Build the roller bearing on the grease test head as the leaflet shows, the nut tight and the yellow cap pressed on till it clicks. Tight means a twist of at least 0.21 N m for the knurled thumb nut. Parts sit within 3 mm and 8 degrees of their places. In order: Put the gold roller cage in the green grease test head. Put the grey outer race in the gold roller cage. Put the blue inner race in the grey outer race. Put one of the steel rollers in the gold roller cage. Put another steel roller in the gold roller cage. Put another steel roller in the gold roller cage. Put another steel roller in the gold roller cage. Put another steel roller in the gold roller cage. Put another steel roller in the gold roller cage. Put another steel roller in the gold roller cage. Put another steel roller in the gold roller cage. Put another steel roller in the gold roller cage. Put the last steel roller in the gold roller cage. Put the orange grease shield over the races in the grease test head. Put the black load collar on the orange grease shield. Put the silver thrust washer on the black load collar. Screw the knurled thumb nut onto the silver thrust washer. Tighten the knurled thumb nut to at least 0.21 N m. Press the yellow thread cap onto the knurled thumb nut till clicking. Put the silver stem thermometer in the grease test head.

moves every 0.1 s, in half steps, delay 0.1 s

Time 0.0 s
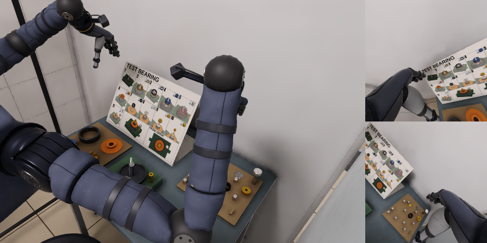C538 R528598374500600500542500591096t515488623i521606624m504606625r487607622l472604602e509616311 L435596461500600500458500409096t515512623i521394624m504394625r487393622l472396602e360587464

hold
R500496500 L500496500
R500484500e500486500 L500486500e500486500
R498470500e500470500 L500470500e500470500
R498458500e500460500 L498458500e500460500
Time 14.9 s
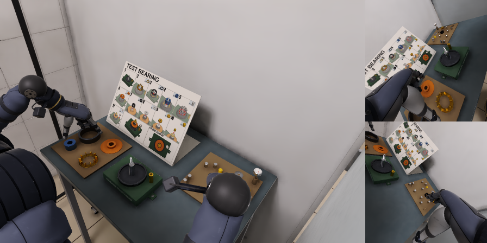C538 R525633337500600500519500598096t515488623i521606624m504606625r487607622l472604602e489628257 L420646413500600500406500467071t515512623i515395624m506457576r490460567l479462563e332642395

L492538511465508489500t500493502i500505502
L489556514454510485500t500487502i500510502m500500498r500500498l500500498
L490570512462508487500t500497500i499500500m500500501r500500501l500501500
L495578507483504493500m500500501r500500501
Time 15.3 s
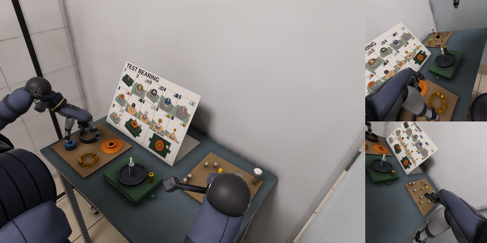C538 R525633337500600500519500598096t515488623i521606624m504606625r487607622l472604602e489628257 L418654414506597475404499473059t515504625i515404626m506456574r490460565l479461559e327643392

L498570500496502499500m500500501
L500554498
L500532500
L500512500
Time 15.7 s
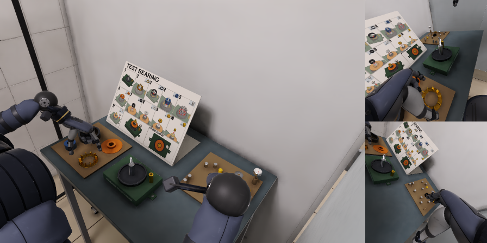C538 R525633337500600500519500598096t515488623i521606624m504606625r487607622l472604602e489628257 L418669414508594467403500475059t515504624i515403625m506456574r490460566l478462559e325644387

L500502500
hold
hold
L500514502
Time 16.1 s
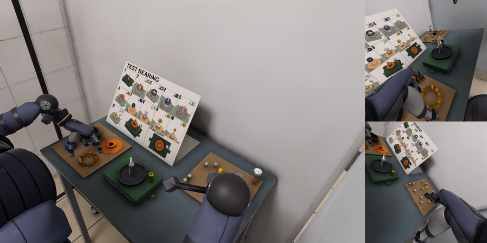C538 R525633337500600500519500598096t515488623i521606624m504606625r487607622l472604602e489628257 L418671414508594467403500475060t515504624i515402625m506456574r490460566l478462559e324645386

L498528502e503506486
L498532502
L500528502
L500516500
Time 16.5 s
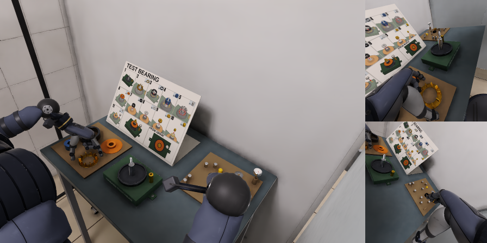C538 R525633337500600500519500598096t515488623i521606624m504606625r487607622l472604602e489628257 L418676415508594467403500475060t515504624i515402625m506456574r490460566l478462559e325645384

hold
L500500500
hold
Lt500495500i501505500
Lt500494500
Li500505500
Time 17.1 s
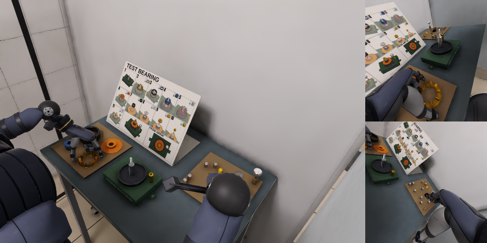C538 R525633337500600500519500598096t515488623i521606624m504606625r487607622l472604602e489628257 L418678415508594467403500475056t515502624i515405625m506456574r490460566l478462559e325646384

Lt500494500i500505500
Lt500494500i500505500
Li500505500
Lt500495500i500505500
Lt499500500i500501500
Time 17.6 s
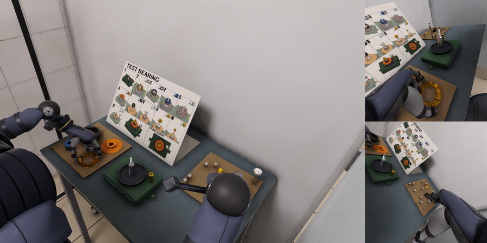C538 R525633337500600500519500598096t515488623i521606624m504606625r487607622l472604602e489628257 L418678415508594467403500475044t515494624i515412625m506456574r490460566l478462559e325646384

Lt500495500i500506500m500500499r500500499l501499500
Lt500490500i500510500m500500497r500500497l501499498
Lt501486500i501514500
Lm500500497r500500497l501500497
L500494500t501486500i501514500m500500497r500500497
L500478500m500500497l501500498
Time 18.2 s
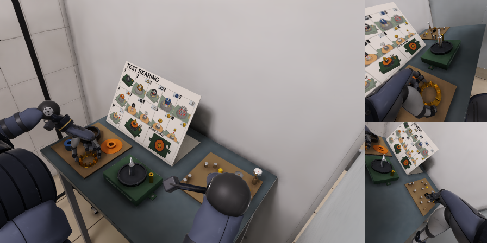C538 R525633337500600500519500598096t515488623i521606624m504606625r487607622l472604602e489628257 L418677415508594467403500475043t515492624i515413625m506456571r490460563l479461557e325646384

L502458498m500500497r500500497l500500498
L511436494m500500497l500500498
L525420488
L549418479t500486499m500500497r500499497l500499498
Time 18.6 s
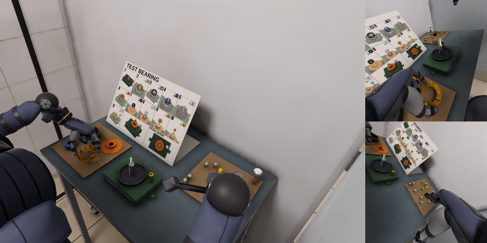C538 R524633337500600500519500598096t515488623i521606624m504606625r487607622l472604602e489628257 L419666414508594467403500475043t515492625i515413625m506456567r490460560l479461554e326645386

L571426469
L589438460m500500497l500499498
L598446456498502498500e603502514
L602448454t501486499m500499498r500499498l500499499e603492517
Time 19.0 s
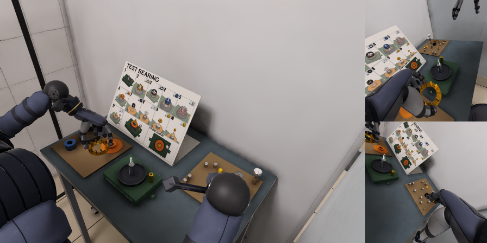C538 R525633337500600500519500598096t515488623i521606624m504606625r487607622l472604602e489628257 L436651406508594467403500475043t515492625i515413626m506456564r490459558l478460552e341645393

L603450452e585468545
L598468456e566454557
L589496460e551454551
L558536472r499499499l500499499e521476526
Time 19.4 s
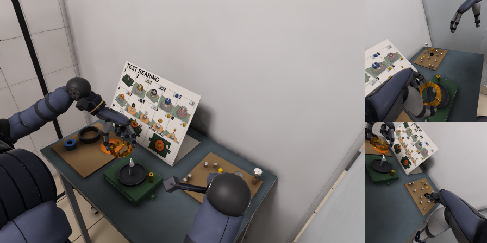C538 R525633337500600500519500598096t515488623i521606624m504606625r487607622l472604602e489628257 L459643396508594467403500476043t515492624i515413626m506455563r490458556l478459551e360639401

L527570489
L507584497
L498580500
L496564499
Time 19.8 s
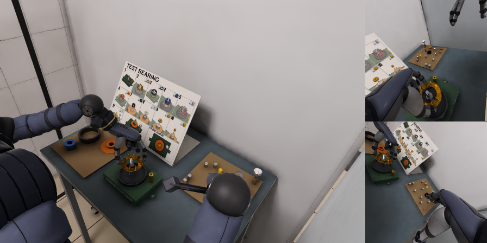C538 R525633337500600500519500598096t515488623i521606624m504606625r487607622l472604602e489628257 L465658394508594466403500476043t515492624i515413626m506455563r489457555l478458551e362638402

L500544500
L500522502
hold
L500500500
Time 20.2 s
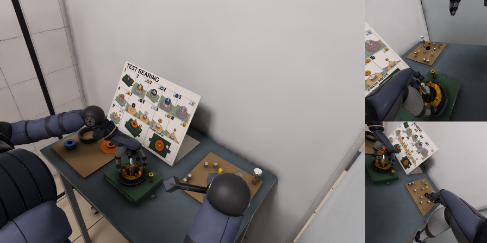C538 R525633337500600500519500598096t515488623i521606624m504606625r487607622l472604602e489628257 L465666394509594466403500476043t515492624i515413626m506455563r489457555l478458551e359640399

hold
hold
hold
L498506500
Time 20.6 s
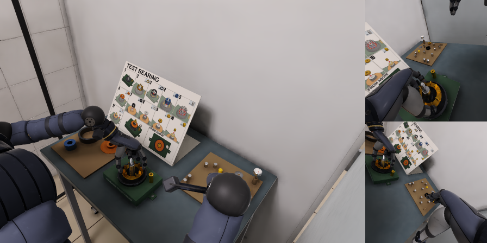C538 R525633337500600500519500598096t515488623i521606624m504606625r487607622l472604602e489628257 L465666394509594467403501476043t515492624i515413626m506455563r489457555l478458551e359640399

L498514502500498500500
L498516502
L500512500
L500508500
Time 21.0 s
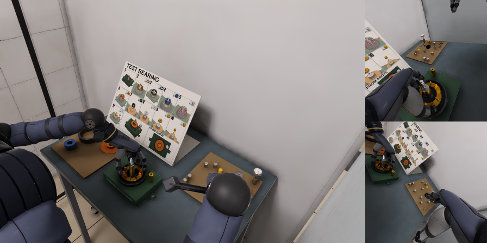C538 R525633337500600500519500598096t515488623i521606624m504606625r487607622l472604602e489628257 L465669394509594467403500475043t515492624i515413626m506455563r489457555l478458551e359641398

L500502500
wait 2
Lt501493500i500507500
L500496500t501500500i500501500
Lt500502500i500498500
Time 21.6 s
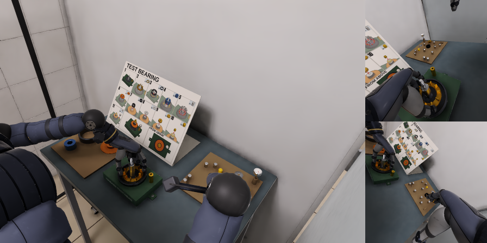C538 R525633337500600500519500598096t515488623i521606624m504606625r487607622l472604602e489628257 L465669394509594467403500475043t515492624i515413626m506455563r489457555l478458551e359641398

L500492500t499503500i500497500
L498476502i500497500
L490460508502500500500t500502500
L463466536506500503500t500502500m500501504r500501504l501502503
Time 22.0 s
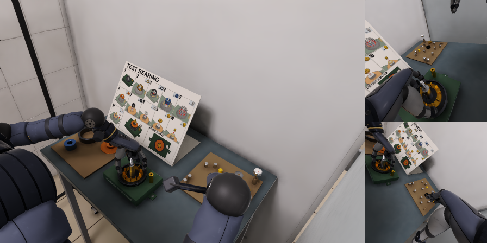C538 R525633337500600500519500598096t515488623i521606624m504606625r487607622l472604602e489628257 L465667394509594467403501475048t515495625i515410625m506455563r489457555l478458551e359641399

L435478563511498504500m500501506l500501503
L418490580513496505500t500501500r500502507l500502503
L410496587515496505500m500500506r500501504l501501505
L408498588515496505500m500500506l501501503
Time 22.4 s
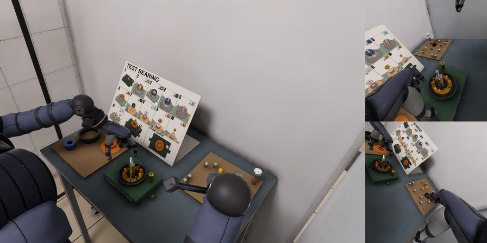C538 R525633337500600500519500598096t515488623i521606624m504606625r487607622l472604602e489628257 L452661406507596474404500473049t515497625i515409625m506456568r490459560l478459553e348637405

L408498588515496505500r500500502l500500503
L410498589517496507500m500500503r500500502l500500502
L410498589517494507500
L410496589515496505500r500500502
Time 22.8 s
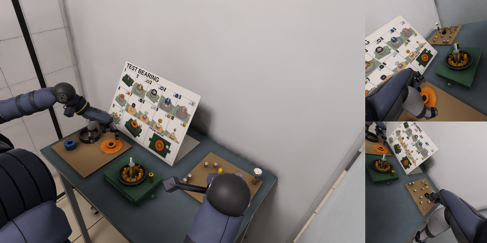C538 R525633337500600500519500598096t515488623i521606624m504606625r487607622l472604602e489628257 L431661427504599487405500470049t515497625i515409625m506456574r490460563l478460557e330631410

L411500585515496505500l501500501
L428520570513496505500r500500502
L448538551509498504500
L472544527l500501501
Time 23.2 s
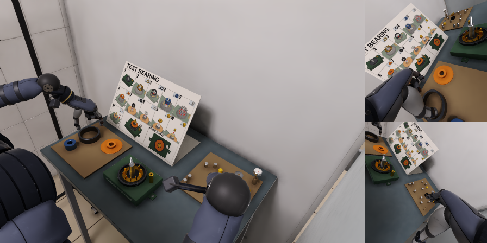C538 R524633337500600500519500598096t515488623i521606624m504606625r487607622l472604602e489628257 L413662445501600498406500467049t515497625i515409625m506457574r490460565l479460559e316624411

L492540509
L500524500
L500508498
hold
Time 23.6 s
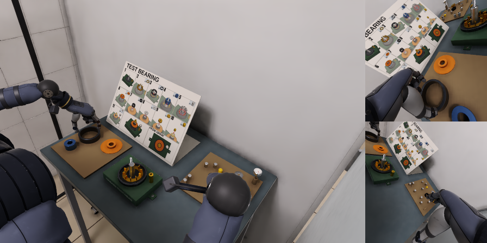C538 R525633337500600500519500598096t515488623i521606624m504606625r487607622l472604602e489628257 L409670449500600500406500467049t515497625i515409625m506457574r490460566l478461560e314625409

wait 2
Lt500502500i501498500m500500504
Lt500507500i504493500m499498520
Lt500512499i506491500m499478542
Lt500513499i506490500m500445546
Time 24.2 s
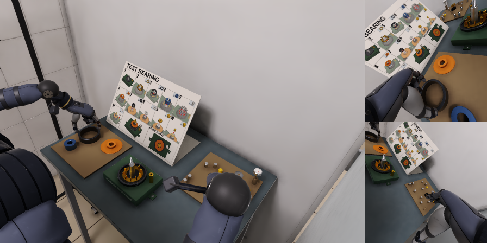C538 R525633337500600500519500598096t515488623i521606624m504606625r487607622l472604602e489628257 L409670449500600500406500467052t515499625i516407626m506457580r490460566l478461560e314625409

Li505494500m501446531
Lt500505499i504494499m501458510
Li502497499m501481500
hold
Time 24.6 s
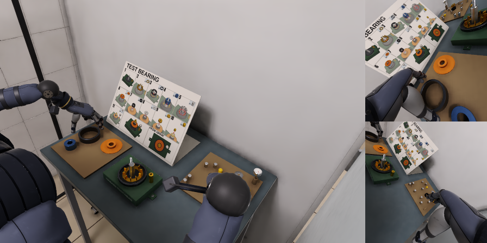C538 R525633337500600500519500598096t515488623i521606624m504606625r487607622l472604602e489628257 L409670449500600500406500467096t515512623i523396625m506402626r490460566l478461560e314625409

hold
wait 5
L500502500
L500512500
L500522498
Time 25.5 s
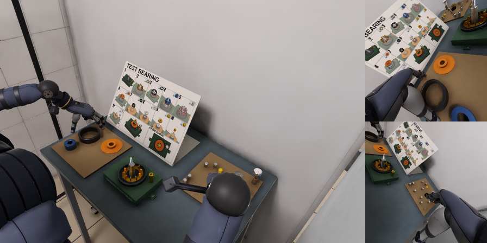C538 R525633337500600500519500598096t515488623i521606624m504606625r487607622l472604602e489628257 L409670449500600500406500467096t515512623i524394624m506394626r490460566l478461560e314625409

L500526500
L500524500
L500514500
hold
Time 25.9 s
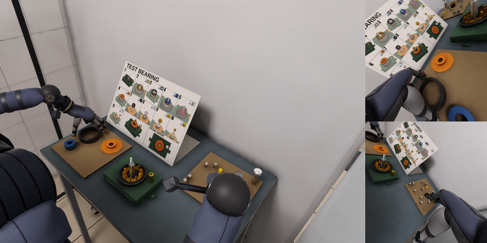C538 R525633337500600500519500598096t515488623i521606624m504606625r487607622l472604602e489628257 L409675449500600500406500467096t515512623i524394624m506394626r490460566l478461560e314626408

hold
hold
L500500500
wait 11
Lt500490501i500508501m500505499
hold
Li500508501m500505500
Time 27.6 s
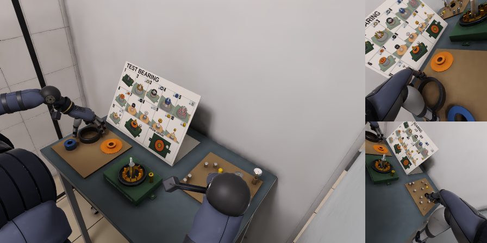C538 R525633337500600500519500598096t515488623i521606624m504606625r487607622l472604602e489628257 L409676449500600500406500467095t515508624i524399625m506396625r490460566l478461560e315626407

Lt500496500i500505500m500506500
Lt500499500i500501500m500506500
Lm500505500
Lt500493501i500503501m500502501
Lt501480501i499510501m500508500r500500498l501499498
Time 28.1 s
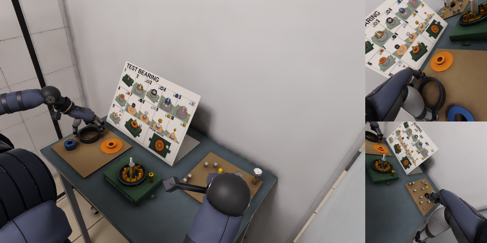C538 R525633337500600500519500598096t515488623i521606624m504606625r487607622l472604602e489628257 L409676449500600500406500467086t515504624i524403625m506403625r490460566l478461560e315626407

Lt501467500i499516502m500514500r500500497
Lt502463498i499519501m500517499l501499497
L500498500t501463498r500500497l501500497
L500496500m500517499r500500497
L502486500l500500498
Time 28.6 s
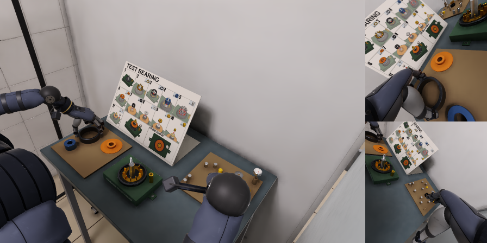C538 R525633337500600500519500598096t515488623i521606624m504606625r487607622l472604602e489628257 L409676449500600500406500467083t515501624i524404625m506403625r490460563l479460556e314626407

L502468500r500500497l500500498
L505444495
L516420483t502464498r500499497l500499498
L535416466
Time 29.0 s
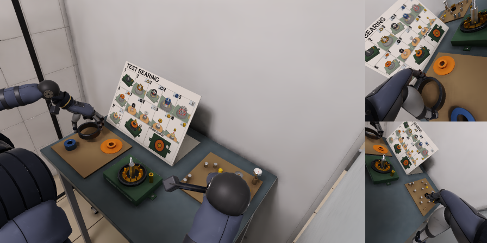C538 R525633337500600500519500598096t515488623i521606624m504606625r487607622l472604602e489628257 L410668448500600500406500467083t514501624i524404625m506403625r490460560l479460554e314625409

L558430444t503464498r500499497l500499498
L573448426
L583458416
L586464413r500499499l500499499
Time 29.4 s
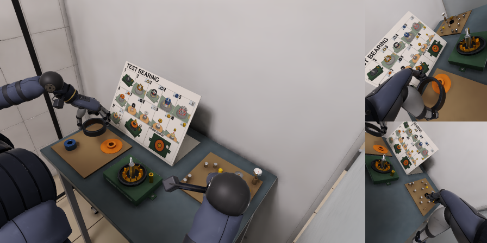C538 R525633337500600500519500598096t515488623i521606624m504606625r487607622l472604602e489628257 L423654435500600500406500467083t515501624i524404625m506403625r490459557l478459552e323626412

L588466413
L588468413
L586468413
L586466413
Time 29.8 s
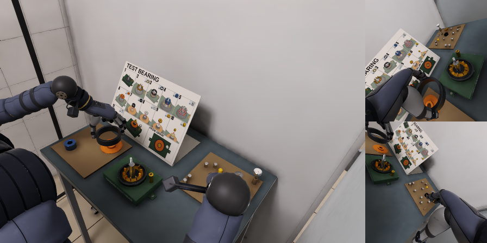C538 R525633337500600500519500598096t515488623i521606624m504606625r487607622l472604602e489628257 L443647415500600500406500467083t515501624i524404625m506404625r490458556l478458551e344631412

L586468413500500498500
L578486419
L563520437
L542552459
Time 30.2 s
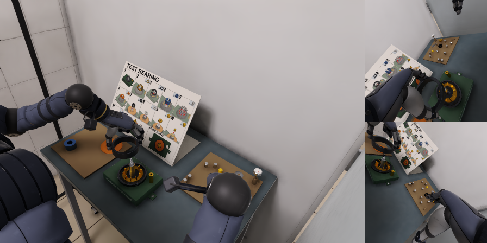C538 R525633337500600500519500598096t515488623i521606624m504606625r487607622l472604602e489628257 L461643397500600500406500466083t515501624i524404625m506403625r490458556l478458551e367632408

L518572481
L501572496
L496558501
L498536502
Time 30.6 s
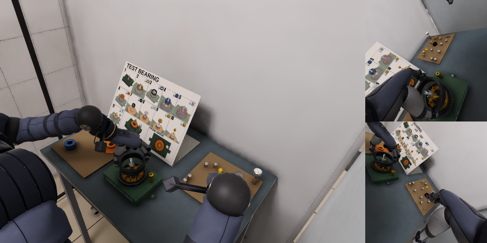C538 R525633337500600500519500598096t515488623i521606624m504606625r487607622l472604602e489628257 L465658393500600500406500466083t515501624i524404625m506404625r490458556l478458551e368637402

L498514500
hold
hold
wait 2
L498502500
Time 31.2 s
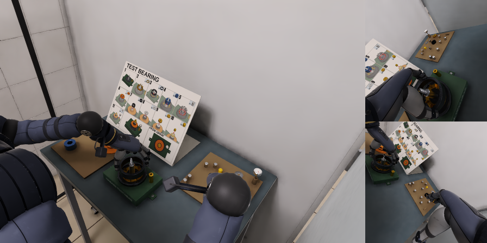C538 R525633337500600500519500598096t515488623i521606624m504606625r487607622l472604602e489628257 L465662393500600500406500466083t515501624i524404625m506404625r490458556l478458551e366638400

L496510499
L496516499
L498518500
L500516500
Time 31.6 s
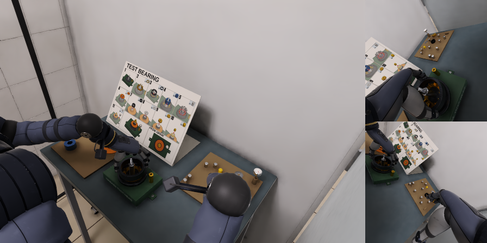C538 R525633337500600500519500598096t515488623i521606624m504606625r487607622l472604602e489628257 L464664393500600500406500467083t515501624i524404625m506404625r490458556l478458551e365639400

L500514500
L500508500
hold
hold
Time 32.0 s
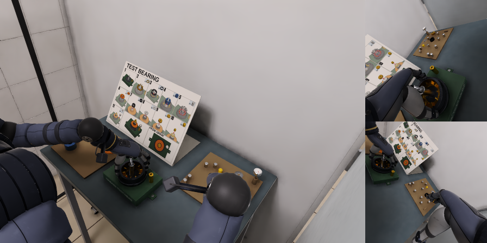C538 R525633337500600500519500598096t515488623i521606624m504606625r487607622l472604602e489628257 L465668393500600500406500466083t515501624i524404625m506404625r490458556l478458551e364639399

Lt502473500i498514501m500513500r500499499
Lt500491501i499505501m500504500r500499500
L498494500t500501500i500499500m500499500r500501500
L498490500t500502500i500498500m500498500r500501500
L498474500t500503500i500497500m500497500
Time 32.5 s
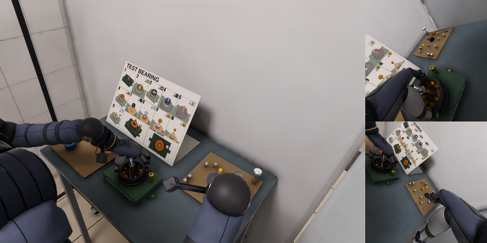C538 R525633337500600500519500598096t515488623i521606624m504606625r487607622l472604602e489628257 L464667393500600500406500467085t515503624i524403625m506403625r490457556l478458551e364639399

L493460503t500503500i500499501m500496500e505486517
L464460520t500506499i500497500m500494500r500501502l501502502
L429466539i500496500r500501506l500501503
L404486553r500501505l501502506
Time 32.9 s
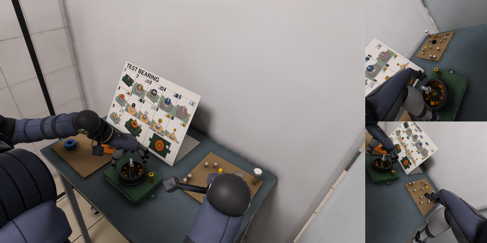C538 R525633337500600500519500598096t515488623i521606624m504606625r487607622l472604602e489628257 L461660395501600500406501466093t515507624i524400626m506398625r490459556l478459551e363637402

L393506559i499497499
L388516562r500500502l500501502
L388516562r500500502l500500502
L389516560
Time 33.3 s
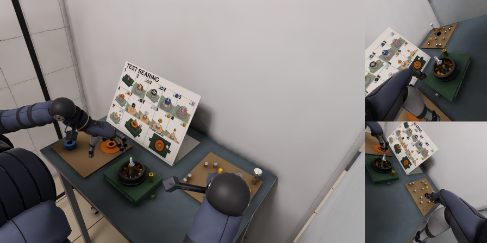C538 R524633337500600500519500598096t515488623i521606624m504606625r487607622l472604602e489628257 L438660408501600500406501466096t515510623i523398626m506396625r490460562l479461557e338635407

L389516560r500500502
L388514562r500500502l500500502
L391514561r500500502
L400514556r500500502
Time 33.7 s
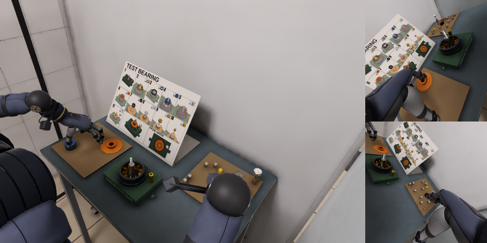C538 R525633337500600500519500598096t515488623i521606624m504606625r487607622l472604602e489628257 L413663421501600500406501467096t515510623i523398626m506396625r490460564l478461558e311624407

L415514549
L447520531l501500500
L477526514
L493520503
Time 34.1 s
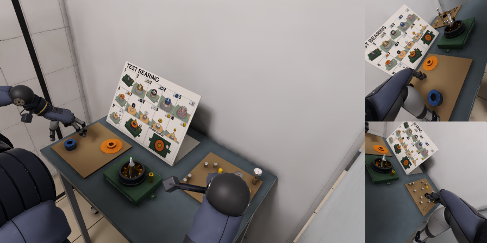C538 R524633337500600500519500598096t515488623i521606624m504606625r487607622l472604602e489628257 L395667431501600500406501467096t515510623i523398626m506396625r490460566l478461560e295611405

hold
hold
hold
hold
L500506500t500491501i500502500m500504500
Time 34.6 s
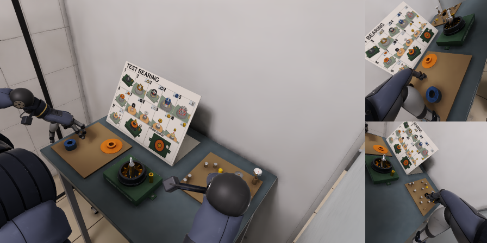C538 R525633337500600500519500598096t515488623i521606624m504606625r487607622l472604602e489628257 L394669432500600500406500467096t515510623i523398626m506396625r490460566l479461560e294611405

L502512500t500483501i500510500m500512500
L500516498
L500518498t500493500m500512500
L500520500t500495500i501507499m500505500
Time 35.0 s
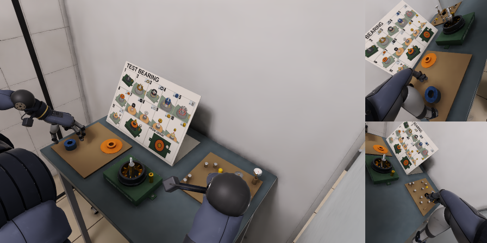C538 R525633337500600500519500598096t515488623i521606624m504606625r487607622l472604602e489628257 L395671432500600500406500467075t515496624i523408627m506405625r490460566l479461560e295612404

L500518500i501503500m500505500
L500512500i500504500m500505500
Lt500497500i500499500m500501500
Lt500492500i500503500m500503500r500500499l500500499
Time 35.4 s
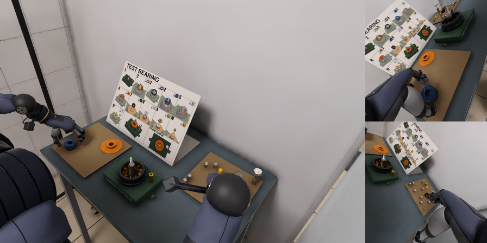C538 R525633337500600500519500598096t515488623i521606624m504606625r487607622l472604602e489628257 L395675431500600500406500467065t515492624i524412626m506412625r490460566l479461560e295614404

Lt500499500i500499500m500501500r499500500l500501500
Lt500494500i500503500m500505500r500500499l500500499
Li500504500m500505500r500500501l500500501
Li500504500m500505500
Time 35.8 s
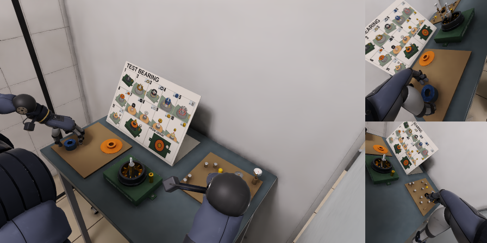C538 R525633337500600500519500598096t515488623i521606624m504606625r487607622l472604602e489628257 L395675432500600500406500467059t515488624i524413626m506415625r490460566l479461559e296614403

Lt500497500i500504500m500505500
Lt500497500i500504500m500505500
Li500505500m500505500
Lt500497500i500505500m500505500
